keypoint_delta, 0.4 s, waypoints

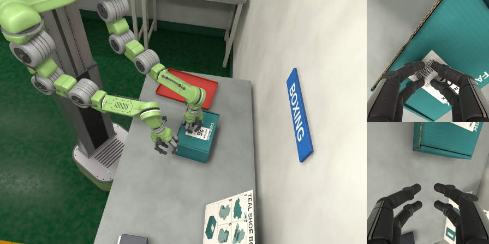R 8 1016 589, 33 94 -10, 93 -34 -10, 22, tips 18 -19 146, 18 19 146, -18 19 147, -18 -19 147. L 124 1090 764, 3 100 -1, 92 -3 40, 10, tips 18 13 147, 18 -13 147, -18 -13 147, -18 13 146. Base. Camera 2014, 6 80 59, 100 -7 0

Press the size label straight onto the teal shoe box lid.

R501501500503498499495501500t500500500i500500500m500500500r500500500 L498510501503500501495500498t500500500i500499500m500500500r500500500 B500500500
